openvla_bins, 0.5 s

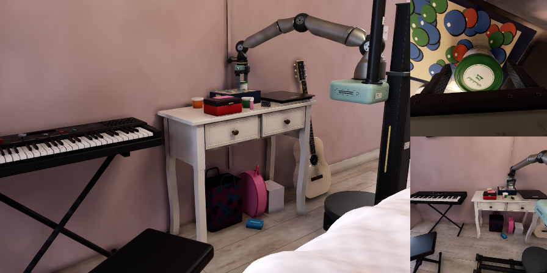R 222 -308 2177, 3 97 26, 50 -24 83, 96. Base. Camera 1132, -3 -97 -26

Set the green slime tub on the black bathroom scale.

132 90 76 137 124 144 229 128 128 128
